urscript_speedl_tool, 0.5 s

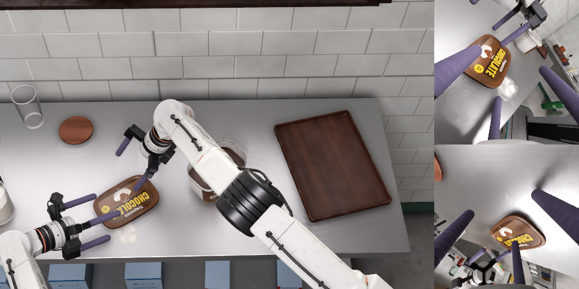R -205 1420 884, -46 89 -4, 75 41 51, 116. L -276 1399 722, 75 36 55, 57 -77 -29, 116. Camera 1463, 1 83 56, 100 -1 0

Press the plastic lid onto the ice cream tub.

speedl(in_tool([0.025, -0.046, -0.140, 0.00, 0.00, 0.00]), a=5) # right
rq_move(0) # right
speedl(in_tool([0.074, 0.128, -0.032, 0.00, 0.00, 0.00]), a=5) # left
rq_move(0) # left
